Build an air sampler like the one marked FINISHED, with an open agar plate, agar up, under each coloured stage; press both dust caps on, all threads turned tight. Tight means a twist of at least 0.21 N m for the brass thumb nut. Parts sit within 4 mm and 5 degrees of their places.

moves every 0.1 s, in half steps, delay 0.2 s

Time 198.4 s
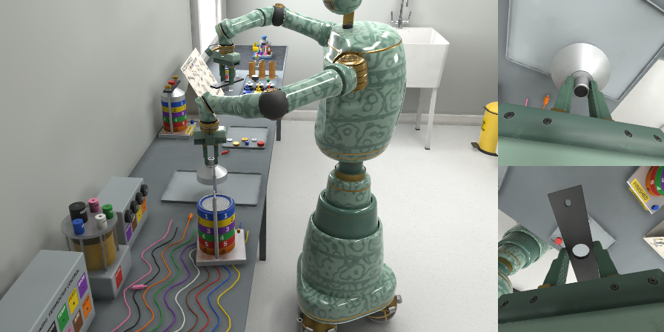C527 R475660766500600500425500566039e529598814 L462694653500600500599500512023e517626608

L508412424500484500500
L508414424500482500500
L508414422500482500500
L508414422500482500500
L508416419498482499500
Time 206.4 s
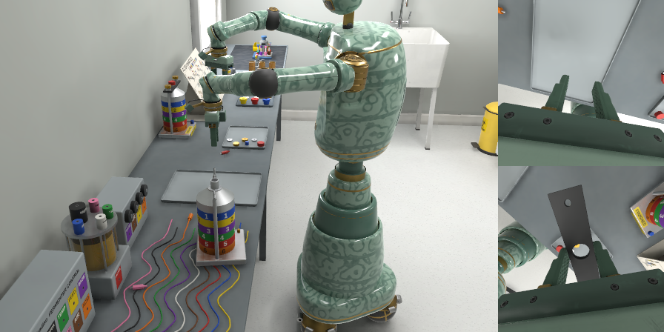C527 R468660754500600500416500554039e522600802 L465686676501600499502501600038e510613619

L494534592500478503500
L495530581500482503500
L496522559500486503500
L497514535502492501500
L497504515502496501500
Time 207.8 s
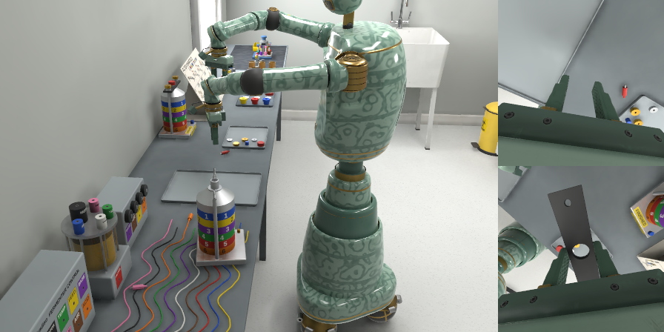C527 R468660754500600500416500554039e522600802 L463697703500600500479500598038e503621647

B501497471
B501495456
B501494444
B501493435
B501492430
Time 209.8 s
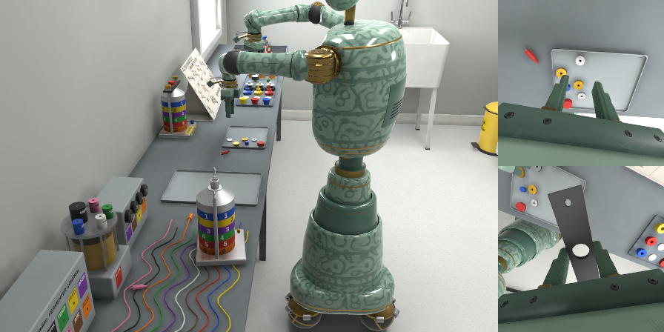C527 R503660818500600500450500586039e574600835 L476697775500600500526500597038e485621706

L500520500
L498538499
L498554499500498500500
L500562497
L497560498
L498544499
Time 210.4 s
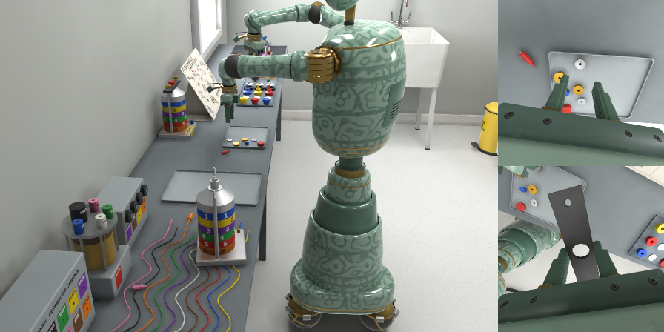C527 R503660818500600500450500586039e574600835 L475705775500600500525500597038e486626707

L501526498502498501500
L500512500
hold
hold
L501498498
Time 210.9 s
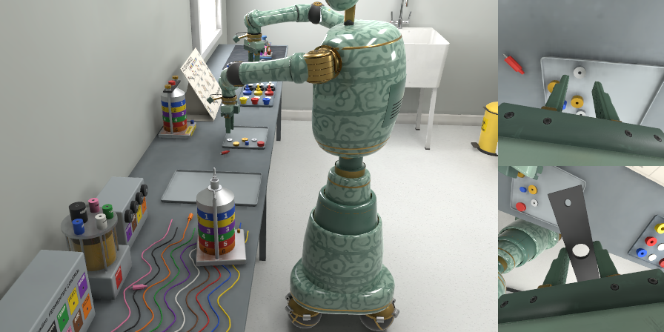C527 R503660818500600500450500586039e574600835 L475716774500600500524500597038e488633709

hold
L500500497
L500512497
L500528497
L500538497
L500540497
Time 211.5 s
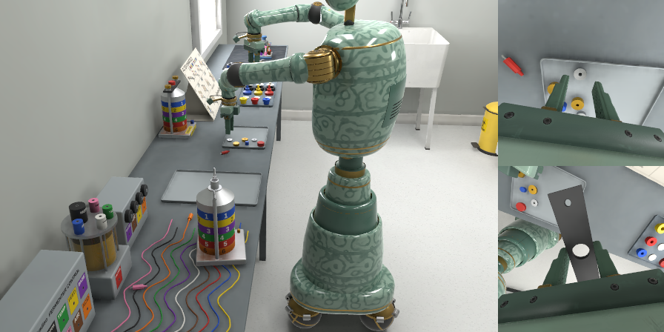C527 R503660818500600500450500586039e574600835 L474718774500600500524500597038e488634709

L501534498
L502524501500502500500
L503512500
L501504498
hold
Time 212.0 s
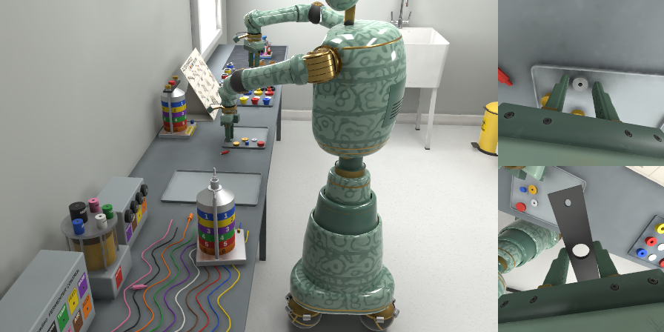C527 R503660818500600500450500586039e574600835 L474727774500600500524500597038e491640710

L500500500500500500462
hold
hold
hold
hold
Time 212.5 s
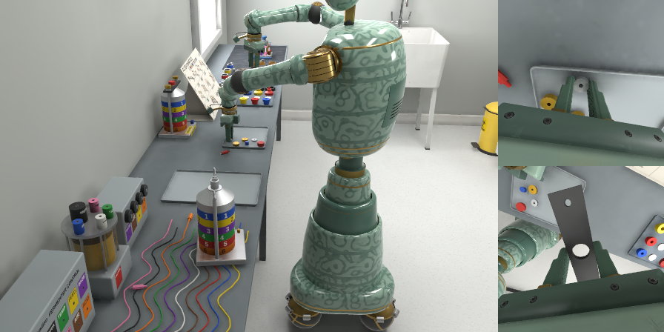C527 R503660818500600500450500586039e574600835 L474727774500600500525500597022e492641711

hold
L501486498
L501468498
L498440493500502500500e477456483
L492418487500506500500e472440474
L485406469498514499500
L477404453498522499500
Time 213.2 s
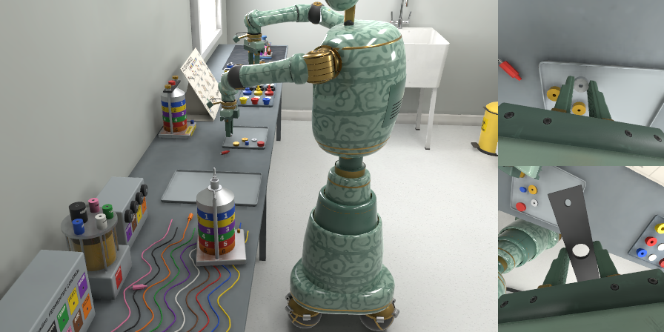C527 R503660818500600500450500586039e574600835 L474718773500600500526500597022e489636709

L471410439500524497500
L466416431500522497500
L462424423498524499500
L460432419498526499500
L458434415500526497500
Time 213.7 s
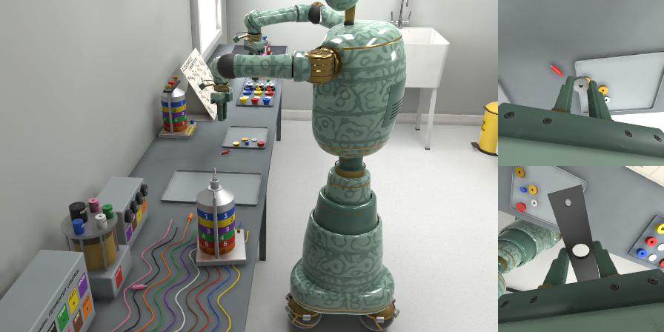C527 R503660818500600500450500586039e574600835 L467694759500600501544500590022e481620692

L458434415500524497500
L458434415498524499500
L460434416498524499500
L457434416498524499500
L457434416498524499500
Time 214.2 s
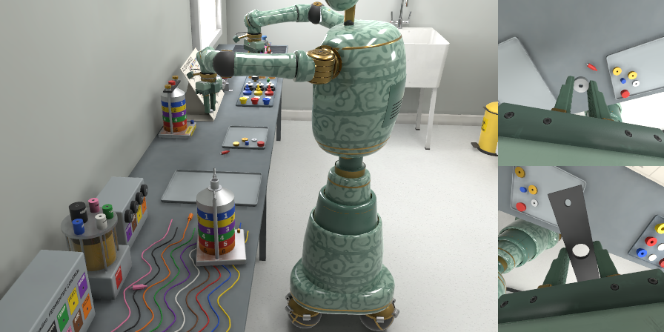C527 R503660818500600500450500586039e574600835 L456677737500600501563500577022e479612670

L459438420498522499500
L465446430498520499500
L473458448500516500500
L485474469500510500500
L493488485
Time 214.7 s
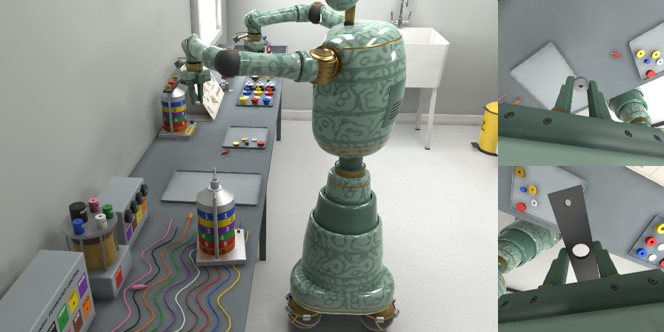C527 R503660818500600500450500586039e574600835 L445661716500600500577500563022e482608655

hold
hold
hold
B499503504
B496510517
B492521535
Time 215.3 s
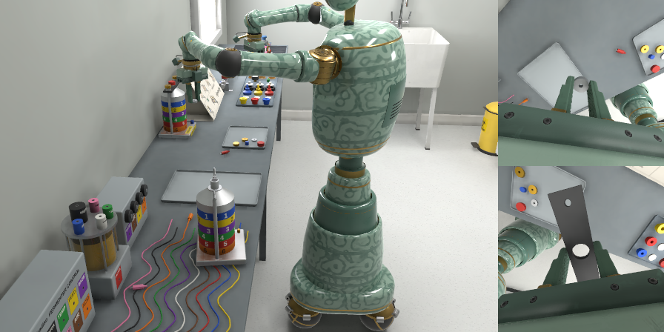C527 R503660818500600500450500586039e574600835 L444659714500600500579500561022e483607652

B489530550
B487535559
B486537561
B486534557
B489527545
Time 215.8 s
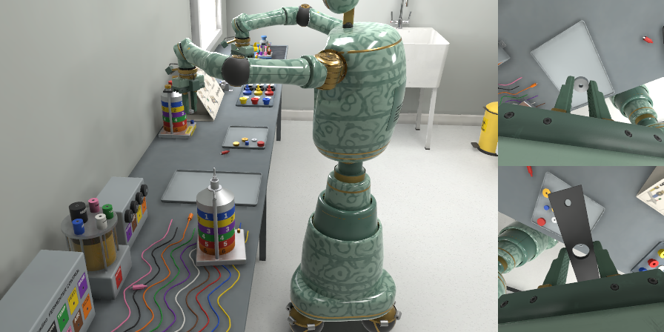C527 R488660791500600500438500579039e556600818 L443659680500600500570500571022e491607624

B493518530
B498508514
B499508513
B499517526
B498528544
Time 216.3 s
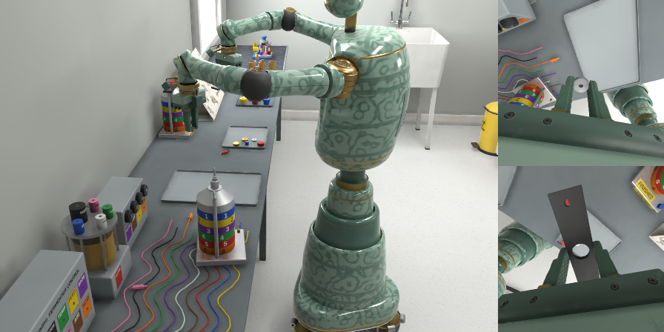C527 R477660760500600501428499569039e539600797 L449659643500600501559499581022e503607596

B497536558
B496539563
B496538561
B497532551
B498523537
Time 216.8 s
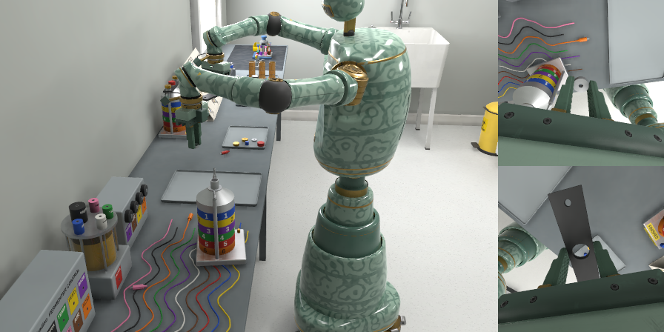C527 R464660724500600500417500556039e520600771 L456660605500600501545500589022e518607567

B499512520
B501508512
B503513521
B505525538
B507535553
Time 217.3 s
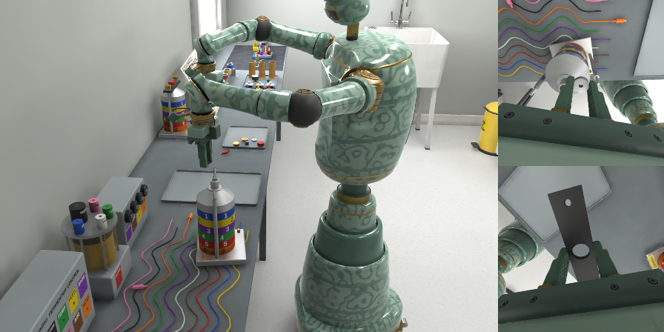C527 R460660697500600500411500546039e509600750 L466659578500600500534500594022e532607547

B508541561
B507540561
B506534551
B504525537
B503513520
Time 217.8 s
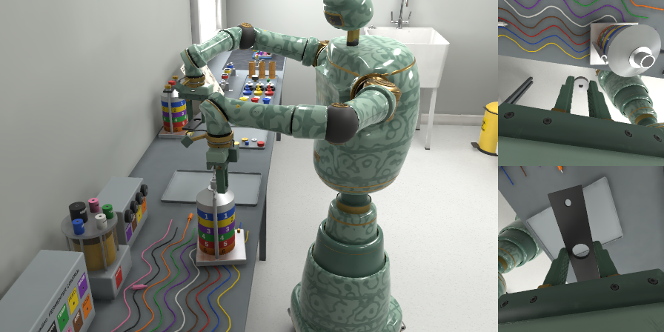C527 R453660653500600500404500528039e493600715 L482660536500600501516499599022e553607520

B503507512
B506511521
B511521538
B515530553
B518536561
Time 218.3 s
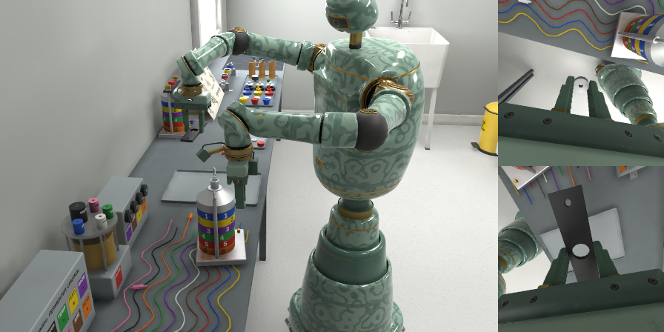C527 R453660633500600499402500519039e486600696 L492659520500600499506501600022e565607508

B518536562
B516532556
B511524542
B507514525
L501496506498500499500
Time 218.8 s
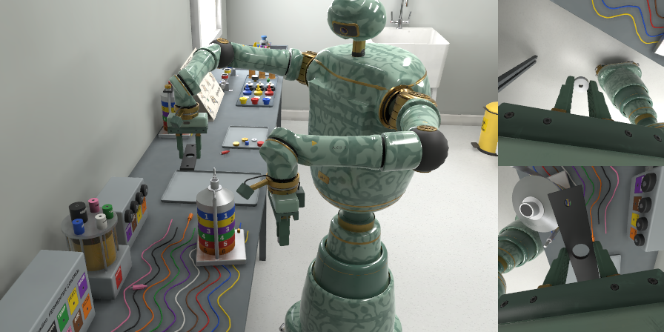C527 R456660583500600500400500498039e474600653 L518660480500600501485499599022e590607485

hold
hold
L502498501
hold
hold
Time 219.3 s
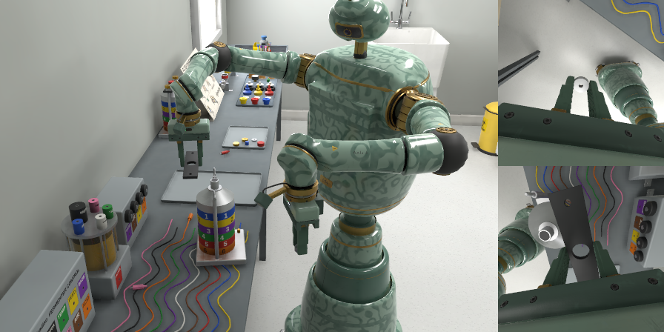C527 R457660574500600500400500494039e473600645 L524659475500600500481500598022e596607482

hold
hold
hold
hold
R512502497
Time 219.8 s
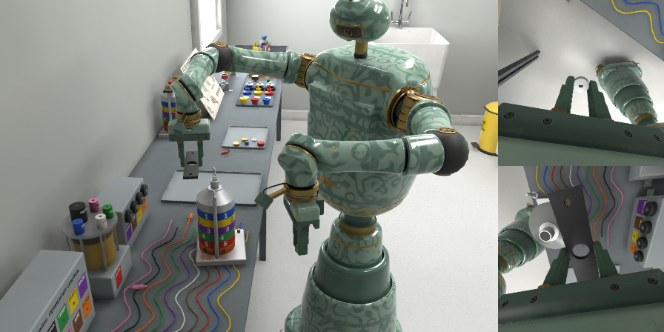C527 R457660574500600500400500493039e473600645 L524659474500600500481500598022e596607482

R528504493
R547508487
R560512482
R560516482
R551516485
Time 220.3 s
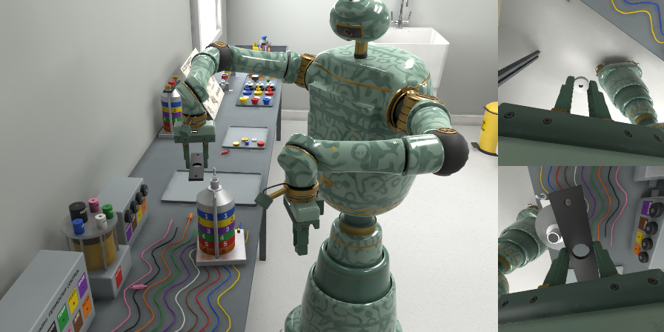C527 R463661572500600500400500494039e474600644 L524659474500600500481500598022e596607482

R532520491
R512522497
R503514500
hold
hold
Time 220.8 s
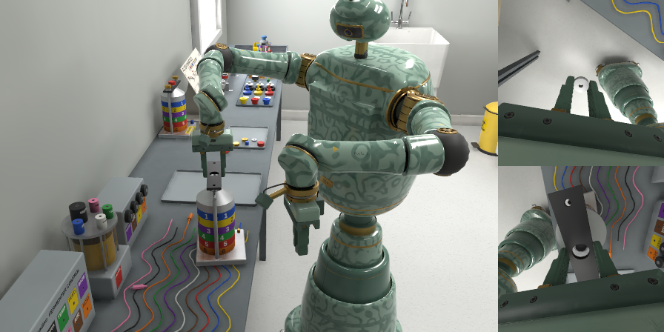C527 R473667569500600500400500493039e474601641 L524659474500600500481500598022e596607482

hold
hold
R499498502
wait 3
R500500500
R502504501
R500510503
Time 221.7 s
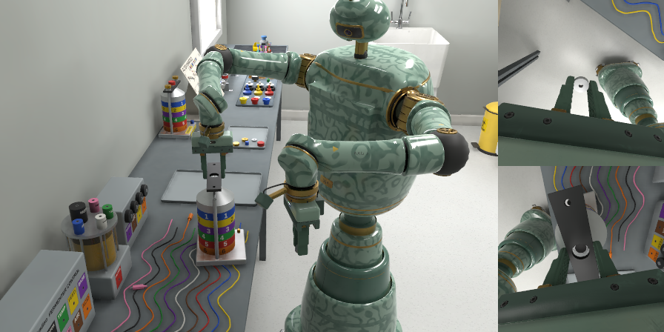C527 R473667569500600500400500493039e474601641 L524659474500600500481500598022e596607482

R500514503
R502516501
R502516501
hold
hold
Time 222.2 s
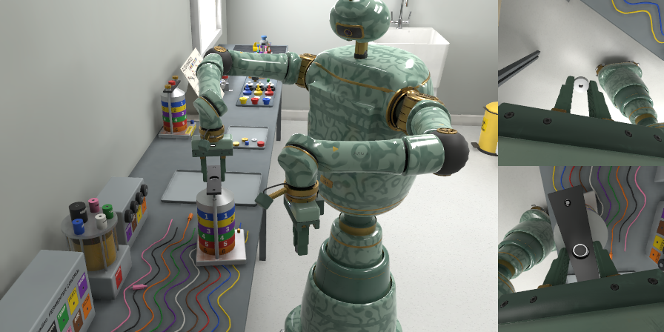C527 R473670569500600500400500493039e474603641 L524659474500600500481500598022e596607482

hold
R500504500
R500512500
R500518500
R502516501
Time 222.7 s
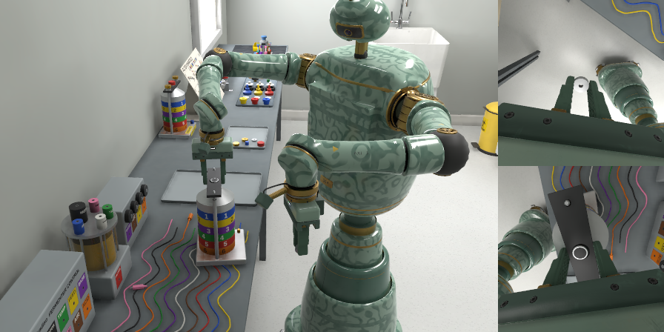C527 R473672569500600500400500493039e473604641 L524659474500600500481500598022e596607482

R502510501
hold
hold
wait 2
R500500500500502500515
hold
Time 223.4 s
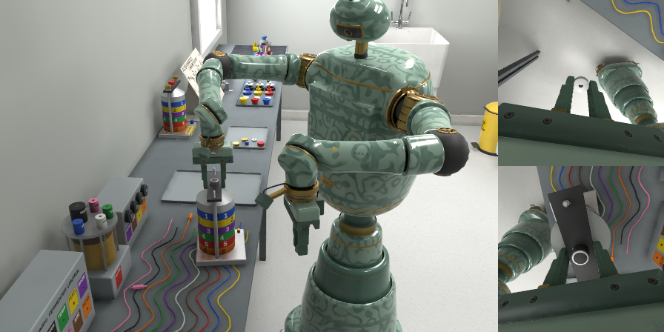C527 R473675569500600500400500493039e473606640 L524659474500600500481500598022e596607482

R500500500500500500500
hold
R502490501
R502478501
R499460504
R495442514
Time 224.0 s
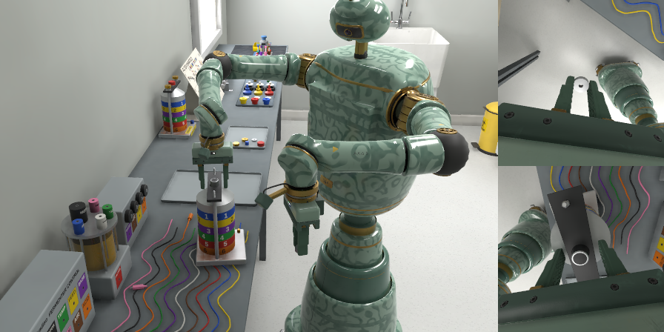C527 R473675569500600500400500494054e473606640 L524659474500600500481500598022e596607482

R487442528500506500484
R478460543501518498500
R465482564501530498500
R451494583500536500500
R445500596500538500500
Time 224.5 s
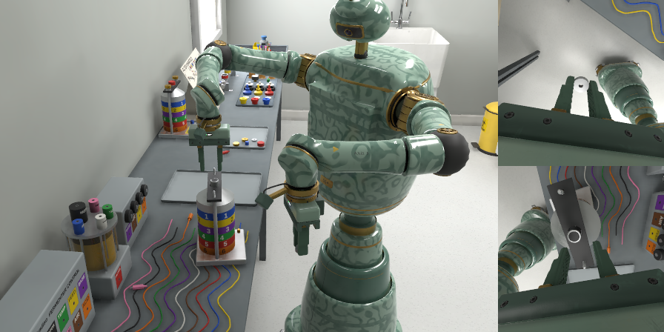C527 R470663574500600500400500500038e473599646 L524659474500600500481500598022e596607482

R444504600500538500500
R445510601500538500500e503500587
R444520600501538498500
R446528597501540498500
R447536595503544500500
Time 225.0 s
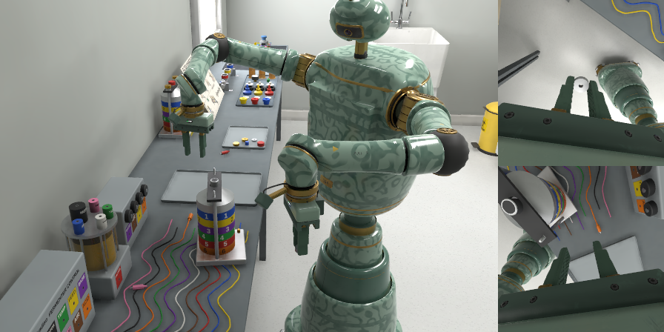C527 R456663599500600499406500534038e472598669 L524659474500600500481500598022e596607482

R449540594502544501500
R448544591500542500500
R449546589500540500500
R448548591502540501500
R448548591502540501500
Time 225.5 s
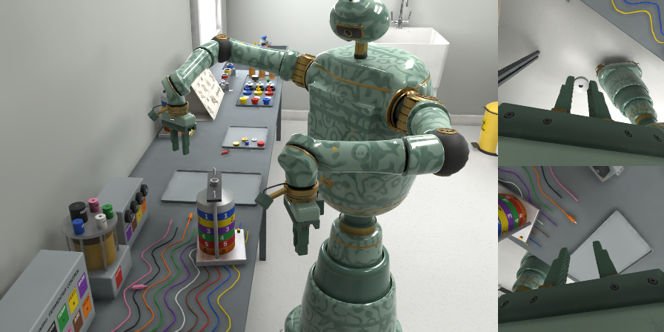C527 R442673624500600499426501567038e474604687 L524659474500600500481500598022e596607482

R450548592500540500500
R450546592500540500500e509518524
R450546592502540501500
R451544588500540503500
R454542583499536502500
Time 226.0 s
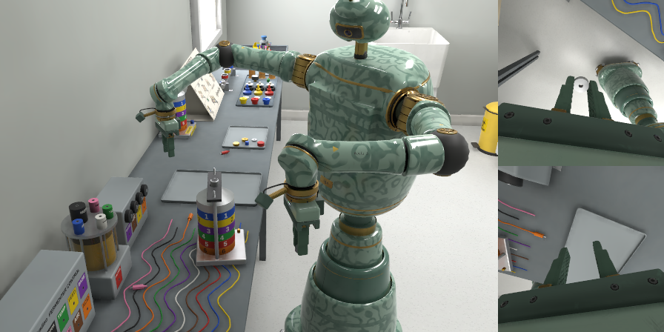C527 R428686648501600500456501590038e477611697 L524659474500600500481500598022e596607482

R463534567500528500500
R475522544502520501500
R486510522502512501500
R494502508
R499500502
